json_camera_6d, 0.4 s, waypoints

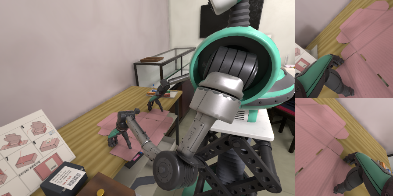R 64 89 1105, 21 90 37, -86 -1 51, 88, tips 15 -5 125, 21 99 126, 4 98 125, -12 100 122, -28 98 106. L -136 254 792, 20 92 33, 83 2 -56, 89, tips 15 5 124, 21 -99 125, 4 -98 126, -12 -99 122, -28 -98 106. Base. Camera 563, -10 -90 -41
{"right": {"position": [0.064, 0.089, 1.105], "rotation": [-0.460, 0.429, -0.777, -0.862, -0.008, 0.507], "gripper": 0.088, "thumb": [0.015, -0.005, 0.125], "index": [0.021, 0.099, 0.126], "middle": [0.004, 0.098, 0.125], "ring": [-0.012, 0.100, 0.122], "little": [-0.028, 0.098, 0.106]}, "left": {"position": [-0.136, 0.254, 0.792], "rotation": [0.522, -0.384, 0.761, 0.830, 0.023, -0.558], "gripper": 0.089, "thumb": [0.015, 0.005, 0.124], "index": [0.021, -0.099, 0.125], "middle": [0.004, -0.098, 0.126], "ring": [-0.012, -0.099, 0.122], "little": [-0.028, -0.098, 0.106]}, "base": [0.000, 0.000, 0.000]}

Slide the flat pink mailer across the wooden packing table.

{"right": {"position": [0.064, 0.090, 1.106], "rotation": [-0.460, 0.429, -0.777, -0.862, -0.008, 0.507], "gripper": 0.087, "thumb": [0.015, -0.005, 0.124], "index": [0.021, 0.099, 0.126], "middle": [0.004, 0.097, 0.126], "ring": [-0.013, 0.100, 0.122], "little": [-0.028, 0.099, 0.106]}, "left": {"position": [-0.124, 0.255, 0.773], "rotation": [0.533, -0.595, 0.602, 0.807, 0.143, -0.573], "gripper": 0.089, "thumb": [0.015, 0.005, 0.124], "index": [0.021, -0.098, 0.125], "middle": [0.004, -0.099, 0.125], "ring": [-0.012, -0.100, 0.122], "little": [-0.028, -0.099, 0.106]}, "base": [0.000, 0.000, 0.000]}
